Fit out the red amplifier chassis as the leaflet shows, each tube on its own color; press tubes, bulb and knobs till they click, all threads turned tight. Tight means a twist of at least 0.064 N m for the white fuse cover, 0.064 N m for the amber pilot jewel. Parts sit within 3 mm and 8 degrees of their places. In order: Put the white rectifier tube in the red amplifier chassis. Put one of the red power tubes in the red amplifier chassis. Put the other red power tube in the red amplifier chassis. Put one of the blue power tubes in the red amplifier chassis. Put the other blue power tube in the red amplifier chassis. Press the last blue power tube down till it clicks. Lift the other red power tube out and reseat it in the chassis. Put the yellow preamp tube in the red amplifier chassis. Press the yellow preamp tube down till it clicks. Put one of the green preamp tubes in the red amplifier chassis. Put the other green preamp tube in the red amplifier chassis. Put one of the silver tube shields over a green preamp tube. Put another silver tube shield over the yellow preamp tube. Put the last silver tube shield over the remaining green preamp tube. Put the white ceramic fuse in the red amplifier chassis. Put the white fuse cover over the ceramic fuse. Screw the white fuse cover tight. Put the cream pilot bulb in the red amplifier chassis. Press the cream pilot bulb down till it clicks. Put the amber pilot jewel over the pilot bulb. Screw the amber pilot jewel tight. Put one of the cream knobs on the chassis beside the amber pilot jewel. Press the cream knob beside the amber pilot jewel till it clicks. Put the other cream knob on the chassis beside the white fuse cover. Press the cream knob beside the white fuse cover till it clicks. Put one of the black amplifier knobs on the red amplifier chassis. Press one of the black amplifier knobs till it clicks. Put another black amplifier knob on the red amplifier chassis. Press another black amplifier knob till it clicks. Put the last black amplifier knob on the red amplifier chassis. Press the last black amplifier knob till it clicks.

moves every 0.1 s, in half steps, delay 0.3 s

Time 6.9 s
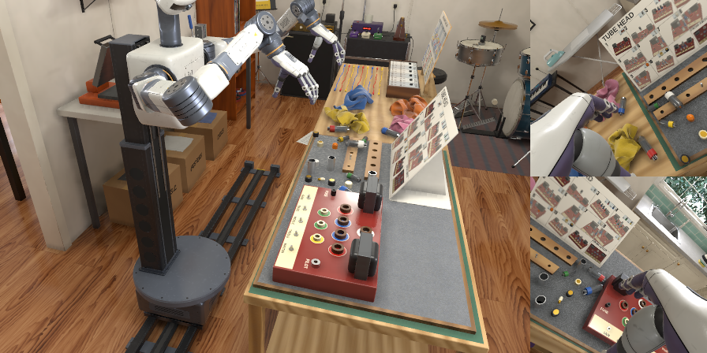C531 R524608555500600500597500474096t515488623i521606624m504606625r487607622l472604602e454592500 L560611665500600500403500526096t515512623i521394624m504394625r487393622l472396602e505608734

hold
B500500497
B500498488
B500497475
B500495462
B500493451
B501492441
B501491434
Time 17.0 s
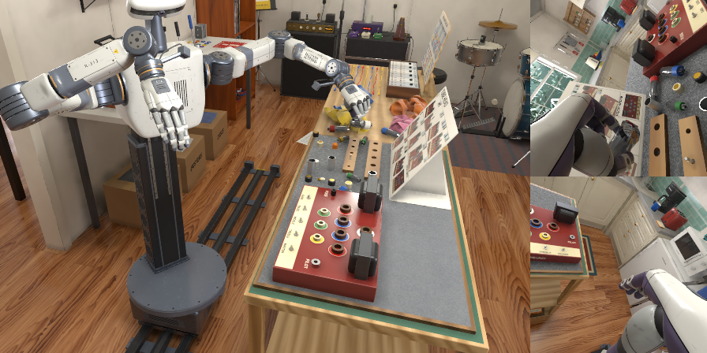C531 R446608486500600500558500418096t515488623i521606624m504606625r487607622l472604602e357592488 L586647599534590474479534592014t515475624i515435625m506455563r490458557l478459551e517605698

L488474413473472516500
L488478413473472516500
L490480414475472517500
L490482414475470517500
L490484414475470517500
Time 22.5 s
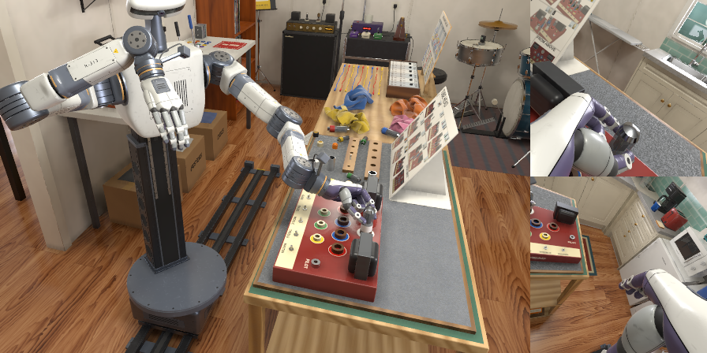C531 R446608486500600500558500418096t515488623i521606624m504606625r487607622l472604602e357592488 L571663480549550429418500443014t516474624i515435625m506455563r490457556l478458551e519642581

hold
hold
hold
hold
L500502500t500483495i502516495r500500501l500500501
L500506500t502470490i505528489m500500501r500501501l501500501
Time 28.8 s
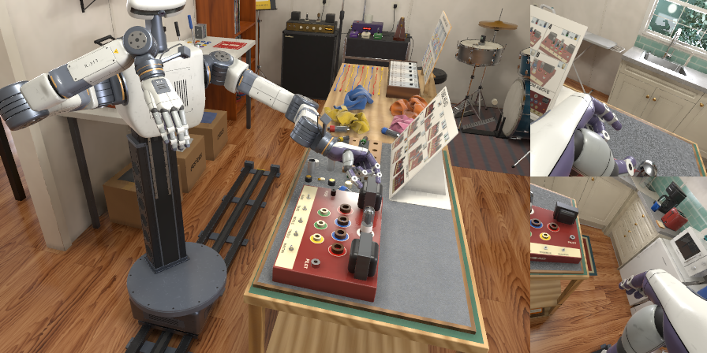C531 R446608486500600500558500418096t515488623i521606624m504606625r487607622l472604602e357592488 L572645498531557424406508467026t516481624i515425626m507456574r490460566l479460559e535639603

L510494616514536496500
L510494616514534496500
L508496615514534496500
L506498615514534496500
L508500615514534496500
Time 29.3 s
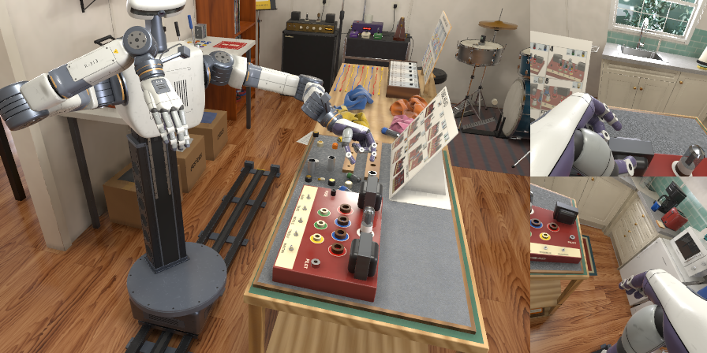C531 R446608486500600500558500418096t515488623i521606624m504606625r487607622l472604602e357592488 L573642526511566426401515498025t516481624i515426626m507456574r490460566l479460559e543631640

L508502613514532496500
L508504613514532496500
L508504613514532496500
L507504611512532496500
L508504609512530496500e447450564
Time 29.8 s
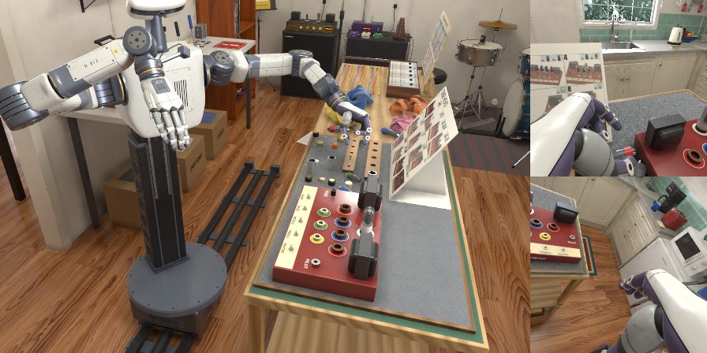C531 R446608486500600500558500418096t515488623i521606624m504606625r487607622l472604602e357592488 L574643555494575434406517528025t516481624i515426626m507456574r490460566l479460559e537616673

L509506607512530496500
L507506605512530496500
L507510606514532496500
L506510608514534496500
L503512610512534496500
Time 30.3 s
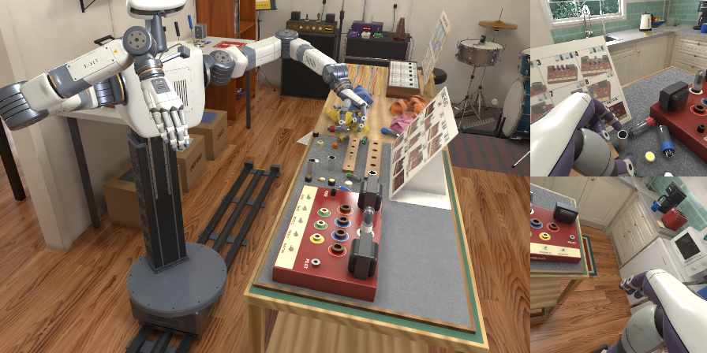C531 R446608486500600500558500418096t515488623i521606624m504606625r487607622l472604602e357591488 L576644583481582446417516553025t516481624i515426626m507456574r490460566l479460559e523602692

L503514610512534496500
L504518608514532496500
L506520608514532496500
L506524608514534496500
L506524608514534496500
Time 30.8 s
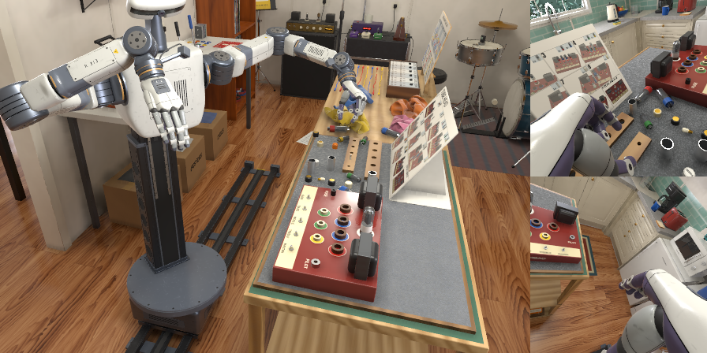C531 R446608486500600500558500418096t515488623i521606624m504606625r487607622l472604602e357592488 L577647612472588462435512575025t516481624i515426626m507456574r490460566l479460559e514602700

L506528608515534495500
L505532606515534495500
L504538601517534495500
L505542599517534495500
L505550599517534495500
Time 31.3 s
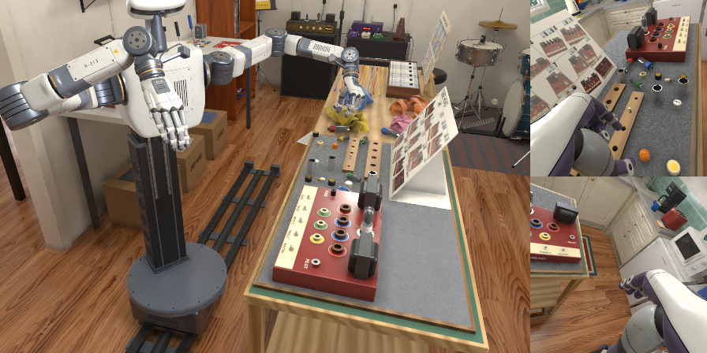C531 R446608486500600500558500418096t515488623i521606624m504606625r487607622l472604602e357592488 L578654640467593481459504591025t516481624i515426626m507456574r490460566l479460559e512603702

L504558595517536495500
L503564580516534497500
L503566563514530496500
L501564545512524496500
L499554527510520497500
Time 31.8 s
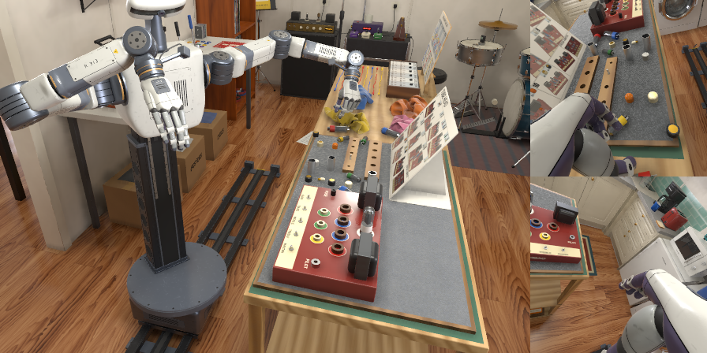C531 R446608486500600500558500418096t515488623i521606624m504606625r487607622l472604602e357592488 L579666665469595503488493599025t516481624i515426626m507456574r490460566l479460559e516605699

L500534513
L501514504503504499500
hold
hold
L501516498499500497500
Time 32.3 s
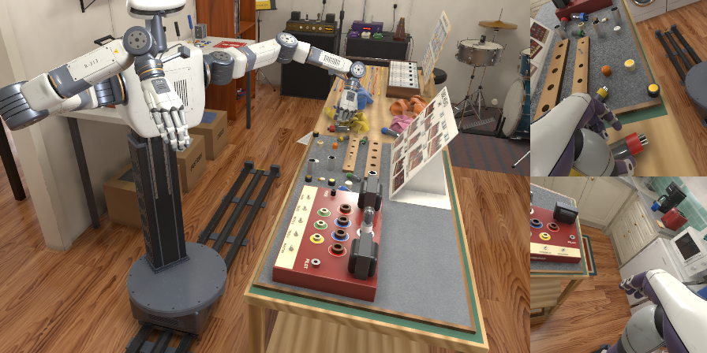C531 R446608486500600500558500418096t515488623i521606624m504606625r487607622l472604602e357591488 L580679674472595515504486599025t516481624i515426626m507456574r490460566l479460559e521607694

L501532496498498495500
L503540497
L503534499
L500520500
hold
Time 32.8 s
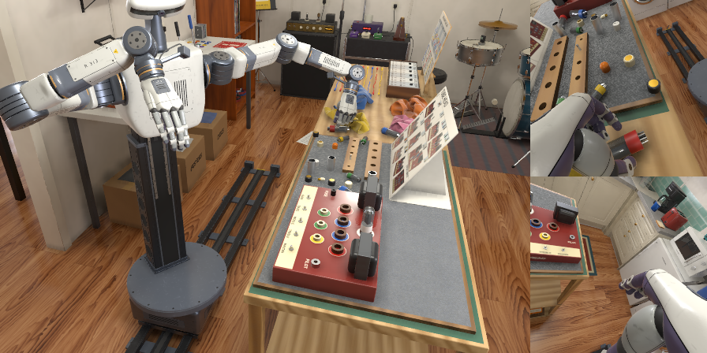C531 R446608486500600500558500418096t515488623i521606624m504606625r487607622l472604602e357591488 L580683674474596514503487599025t516481624i515426626m507456574r490460566l479460559e521607694

hold
L500500500
hold
Lt499496501i500506500
L502502501
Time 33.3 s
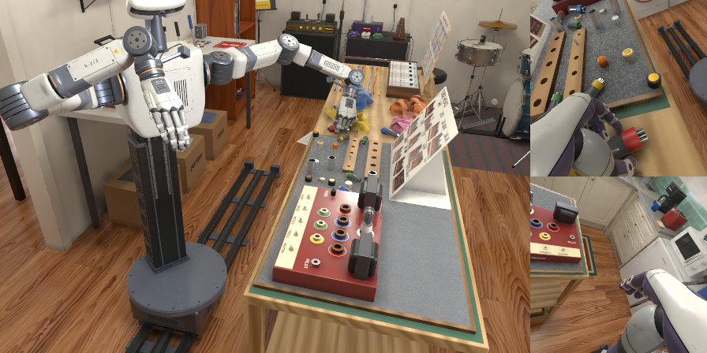C531 R446608486500600500558500418096t515488623i521606624m504606625r487607622l472604602e357591488 L580686674474596514503487599025t516481624i515426626m507456574r490460566l479460559e522608693

Lt500495500i500506500
Lt500494500i500506500
Lt500495500i500506500
Lt500499500i500502500
Lt500495498i500506498m500500499r500500499
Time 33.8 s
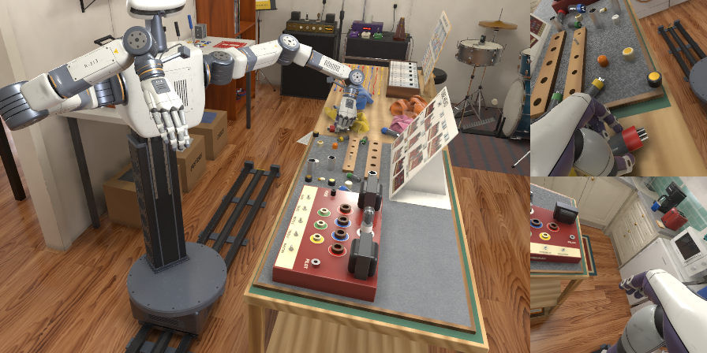C531 R446608486500600500558500418096t515488623i521606624m504606625r487607622l472604602e357591488 L580687674474596514503487599018t515477625i515432626m507456574r490460566l479460559e522608693

Lt500490497i501510497m500500497r500500497l500500498
Lt501488497i502512497
Li502511497m500500497r500500497l500500497
Lt501487498i502512497m500500497r500500497
Lm500500497r500500497l501499498
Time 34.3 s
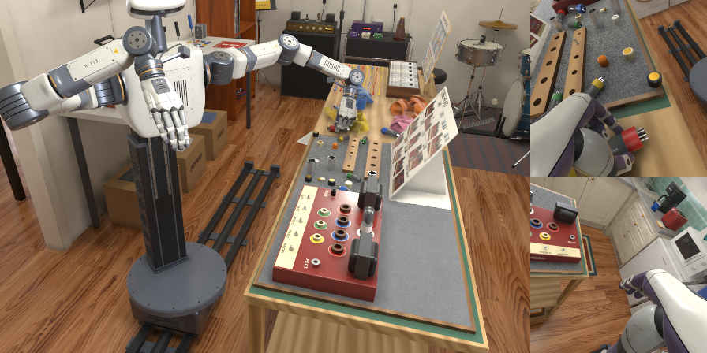C531 R446608486500600500558500418096t515488623i521606624m504606625r487607622l472604602e357592488 L580687674474596514503487599015t515475624i515435625m507456572r490460564l479460558e522608693

Lm500500497r500500497l501499498
L500496500
L500474500t501488497m500500497r500499497l500500498
L498450495501500498500
L495430473500500487500m500500497l500500498
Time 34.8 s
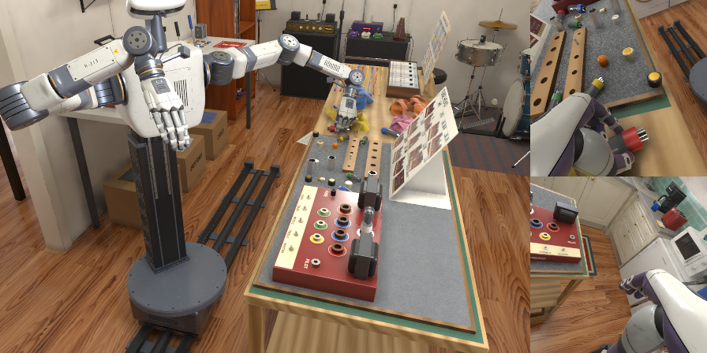C531 R446608486500600500558500418096t515488623i521606624m504606625r487607622l472604602e357591488 L580687674474596514503487599015t515475625i516435626m507456568r491460560l479459554e522608693

L490420445500500477500
L486424421498500470500m500499498r499499499l500499499
L483438405498500470500
L483454394498500470500
L484464390497500471500r500499499e481494512
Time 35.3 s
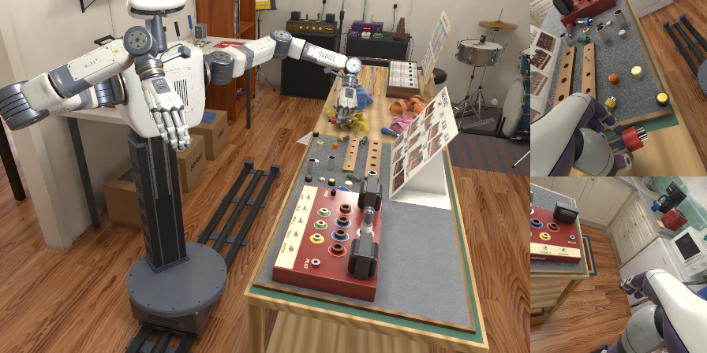C531 R446608486500600500558500418096t515488623i521606624m504606625r487607622l472604602e357591488 L579672667485598514502486599015t515475625i516435626m507456564r491459557l479459552e516604699

L485470388497500471500e492498506
L483472386497500471500e500498500
L483476386497500471500
L481482387499502474500
L482482383499502474500
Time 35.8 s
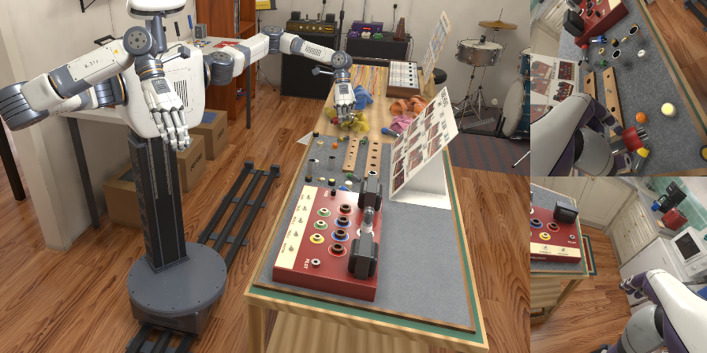C531 R446608486500600500558500418096t515488623i521606624m504606625r487607622l472604602e357592488 L576661640511599513498487599015t515475625i516435626m507455563r490458556l478458551e508601704

L484484384499500474500
L484488384497500473500
L483490386497500473500
L481490385497500471500
L483492386499500472500
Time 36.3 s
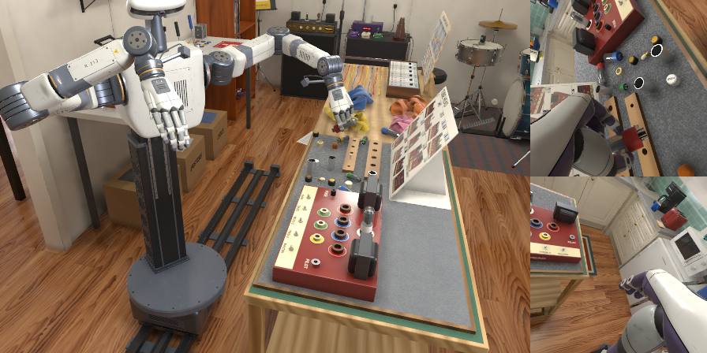C531 R446608486500600500558500418096t515488623i521606624m504606625r487607622l472604602e357592488 L573657611533594512496488599015t515475625i516435626m507455563r490458556l478458551e515601699

L484494384499500472500
L485494382499500472500
L484494384497500471500
L484496384497502471500
L484498384499502472500t502488497r500499499l500500499e543548384
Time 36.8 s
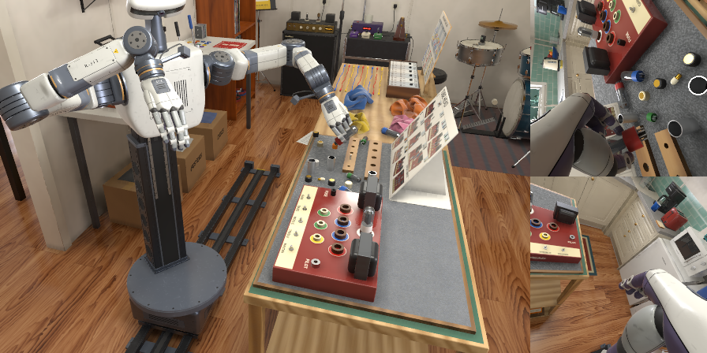C531 R446608486500600500558500418096t515488623i521606624m504606625r487607622l472604602e357592488 L569654579556582511493491599015t515475625i516435626m507455563r490458556l478458551e533612679

L484500384499500472500e535540377
L484502384499500472500
L484504384497500471500
L483504386498500470500
L483506386498500470500
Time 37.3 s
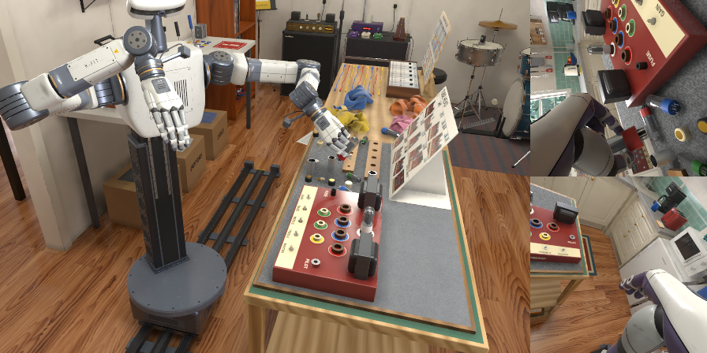C531 R446608486500600500558500418096t515488623i521606624m504606625r487607622l472604602e357591488 L566653552572569510492494600015t516475625i516435626m507455563r490457555l478458551e542621656

L483510386500502470500
L485512386501502468500
L486514395499502468500
L488516409499500468500
L491516435499500474500e476512436
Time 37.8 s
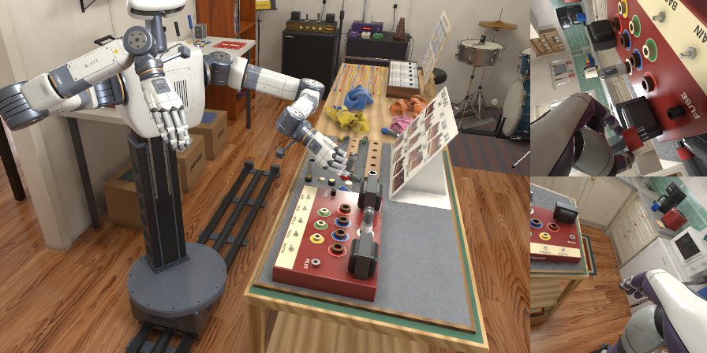C531 R446608486500600500558500418096t515488623i521606624m504606625r487607622l472604602e357592488 L563654523587549509491497600015t516475625i516435626m507455563r490457555l478458550e543631624

L496516463498502480500
L502508484500502489500
hold
hold
hold
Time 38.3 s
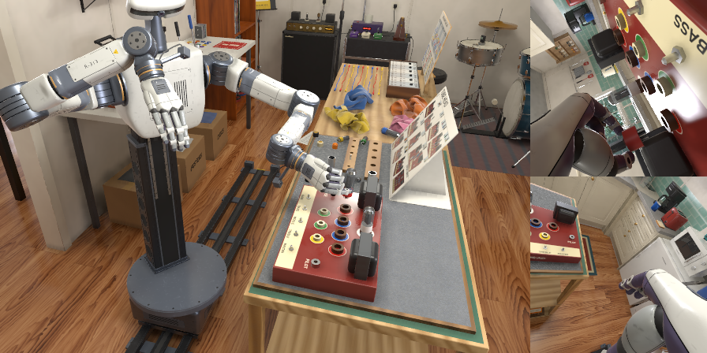C531 R446608485500600500558500418096t515488623i521606624m504606625r487607622l472604602e357592488 L560656505596528508491500600015t516475625i516435626m507455563r490457555l478458550e536635604

hold
L500514500
L500526500501500503500
L500530500
L500524500501500503500
L500516500502500501500
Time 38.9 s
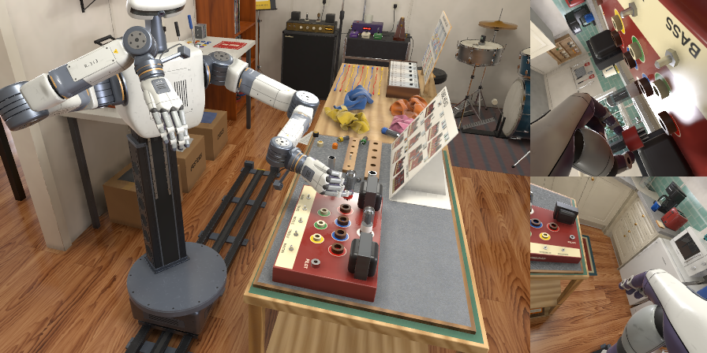C531 R446608486500600500558500418096t515488623i521606624m504606625r487607622l472604602e357592488 L561658505596528508491500600015t516475625i516435626m507455563r490457555l478458550e536636604

hold
hold
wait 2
L502500501501500503500
L503502499
L501504498
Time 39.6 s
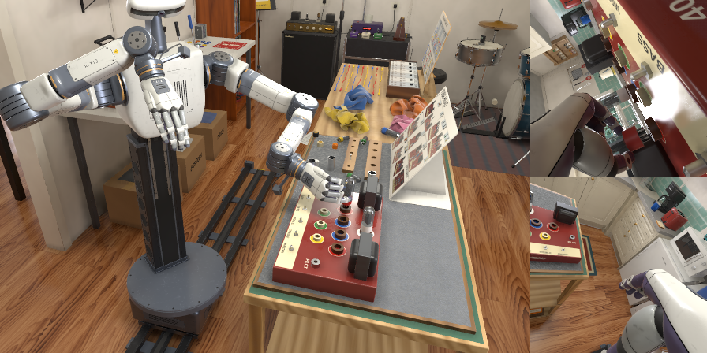C531 R446608486500600500558500418096t515488623i521606624m504606625r487607622l472604602e357592488 L561662505595529509491499600015t516475625i516435626m507455563r490457555l478458550e535638604

L498506499
L500506500
L500504500t499488497
L500504500
hold
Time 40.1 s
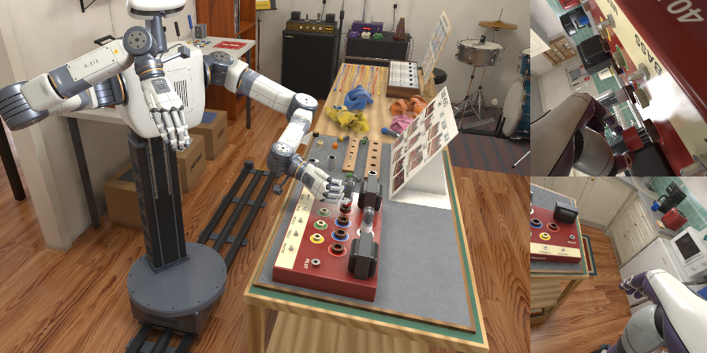C531 R446608486500600500558500418096t515488623i521606624m504606625r487607622l472604602e357592488 L561663505595530509491498600015t516475625i516435626m507455563r490457555l478458550e535638604

L500504500
L500506500
L500510500
L499512502t502488497
L499512502
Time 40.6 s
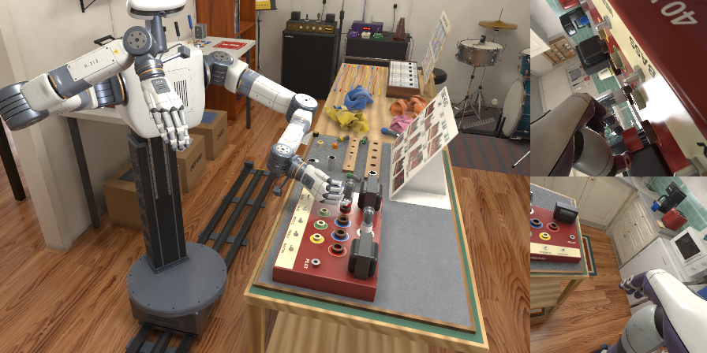C531 R446608486500600500558500418096t515488623i521606624m504606625r487607622l472604602e357592488 L561665505595530509491498600015t514475624i516435626m507455563r490457555l478458550e535639604

L500510500
hold
L502498501
L502498501
hold
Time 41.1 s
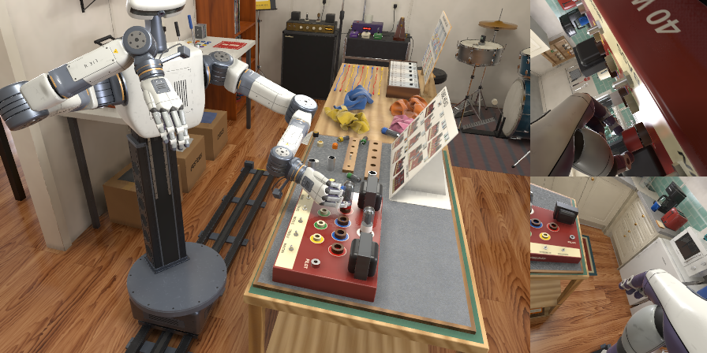C531 R446608486500600500558500418096t515488623i521606624m504606625r487607622l472604602e357592488 L561666505595530509491498600015t515475624i515435626m507455563r490457555l478458550e534640604

hold
hold
hold
L500502500t502478493i503521492m500501501r500500501l500500501
L500506500t504465486i506533484r500500502
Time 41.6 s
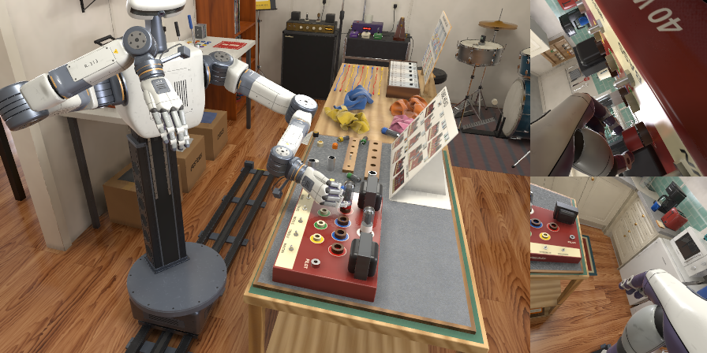C531 R446608486500600500558500418096t515488623i521606624m504606625r487607622l472604602e357592488 L561666505595530509491498600015t515475624i515435626m507455563r490457555l478458550e534640604

L500510500t505459482i508538480r500500501
L502512501t505459481i508538480m500499500
L503514499m500499499
L503516499r499500499
L501520498
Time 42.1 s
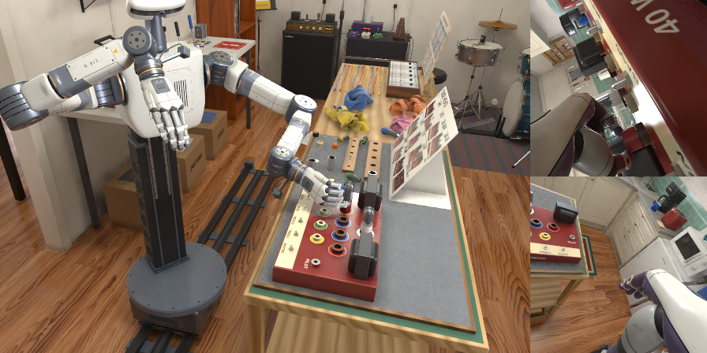C531 R446608486500600500558500418096t515488623i521606624m504606625r487607622l472604602e357592488 L561666505595530509491498600013t515474624i515436625m507456564r490457557l478458551e534640604

L502522501
L502524501
L502526501
L503530499
L503532497
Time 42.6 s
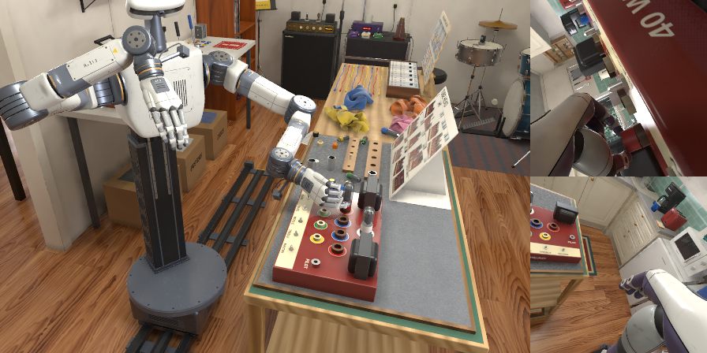C531 R445607486500600500558500418096t515488623i521606624m504606625r487607622l472604602e357592488 L561667505595529509491499600013t512473624i515435625m507455563r489457556l478458551e534641603

L503536499
L503538497
L506506496501500503500
L503504497503500503500
hold
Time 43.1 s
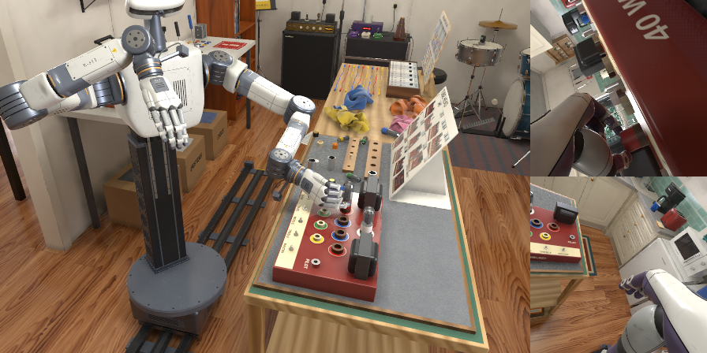C531 R445607486500600500558500418096t515488623i521606624m504606625r487607622l472604602e357592488 L560667505596528508491501600013t512473624i515435625m507455563r489457556l478458551e534642603

L503508497
hold
hold
L503502497500500500500
hold
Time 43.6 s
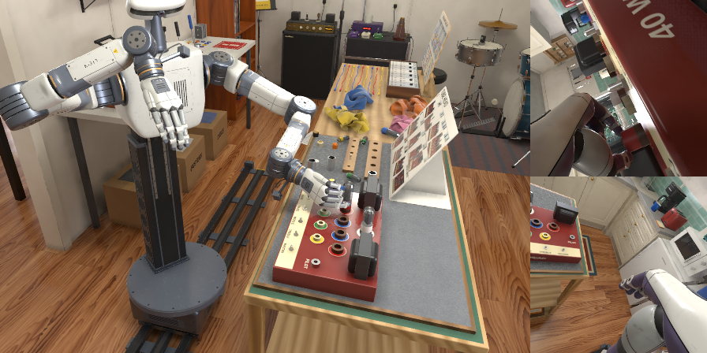C531 R446607486500600500558500418096t515488623i521606624m504606625r487607622l472604602e357592488 L560667505595529509491500600013t514474624i515436625m507455563r489457556l478458551e534641604

hold
Lt505459482i508538480l501500499
L503504499t503467487i506532485
L503506499504500501500t501487496i502513496l500499500
L503508499506502502500t500501500i500499500l500500501
Lt500503500i500497500
Lt501504500i500495500
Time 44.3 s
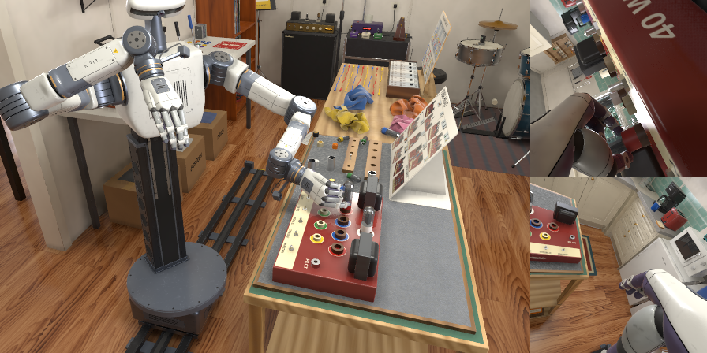C531 R446607486500600500558500418096t515488623i521606624m504606625r487607622l472604602e357592488 L560667505595529509491500600014t514474624i515436625m507455563r489457556l478458551e534641604

Lt501507500i500491500m500501505r500501502l500500501
L500502500t502505500i500493500m500502507r500502506l501503503
Lt501502500m499502508r501502506l501501503
Lt501499500m499500506r500500502l501501505
Lr500501503
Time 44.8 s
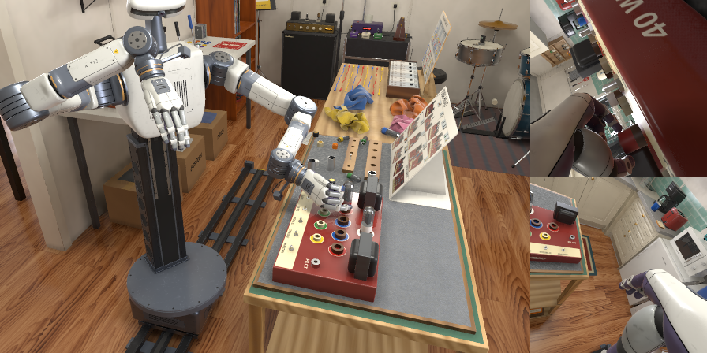C531 R446608486500600500558500418096t515488623i521606624m504606625r487607622l472604602e357592488 L561668505595530509491498600025t514481624i515428625m507456566r489458557l478459552e534641604

Lm500499502r500501503l501501504
Ll500500502
L498498499m500500501r500500502
Ll500500501
hold
